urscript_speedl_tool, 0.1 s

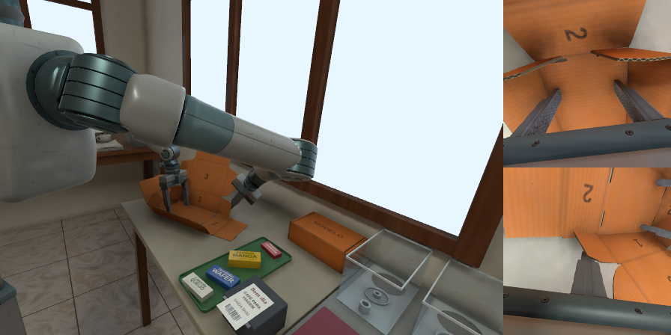R -57 512 988, -46 80 37, -72 -59 37, 0. L -301 539 997, 15 99 -8, 46 0 89, 100. Base. Camera 556, 2 31 95, 100 -7 0

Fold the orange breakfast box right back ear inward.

speedl(in_tool([0.098, 0.078, 0.011, 0.33, -0.29, -0.05]), a=5) # right
rq_move(255) # right
speedl(in_tool([0.000, 0.000, 0.000, 0.00, 0.00, 0.00]), a=5) # left
rq_move(57) # left
set_base([0.000, 0.000, 0.00])
